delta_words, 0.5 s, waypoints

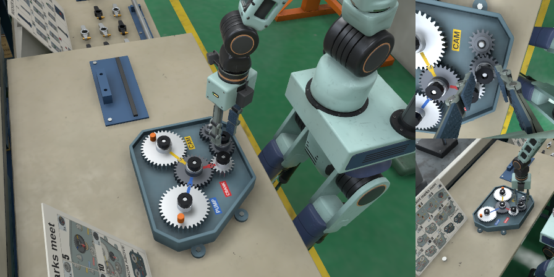R 90 726 652, 0 100 1, 71 0 70, 40. Base. Camera 828, 5 75 65, 100 -7 0

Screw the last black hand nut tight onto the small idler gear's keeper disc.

R tipaway 0 close 22
